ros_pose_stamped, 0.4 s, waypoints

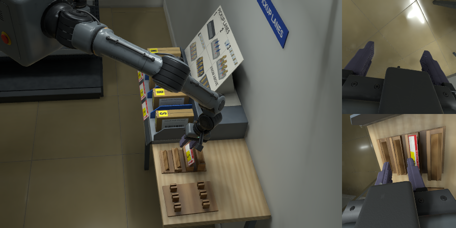R 291 -562 109, -7 37 -93, 68 -66 -32, 33. L 537 315 154, 0 0 -100, 0 -100 0, 94. Base. Camera -671 -1137 1397, 58 40 -71, 62 -78 7
right_pose: {position: {x: 0.2910, y: -0.5624, z: 0.1090}, orientation: {x: -0.911, y: -0.365, z: -0.035, w: 0.187}}
right_gripper: {position: 0.0330}
left_pose: {position: {x: 0.5366, y: 0.3151, z: 0.1536}, orientation: {x: -1.000, y: 0.000, z: 0.000, w: 0.000}}
left_gripper: {position: 0.0940}
base: {forward: 0.0000, left: 0.0000, turn_left: 0.000}

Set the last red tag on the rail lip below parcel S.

right_pose: {position: {x: 0.3095, y: -0.5881, z: 0.1055}, orientation: {x: -0.910, y: -0.362, z: -0.028, w: 0.199}}
left_pose: {position: {x: 0.5368, y: 0.3149, z: 0.1537}, orientation: {x: -1.000, y: 0.000, z: 0.000, w: 0.000}}
base: {forward: -0.0001, left: -0.0001, turn_left: 0.000}
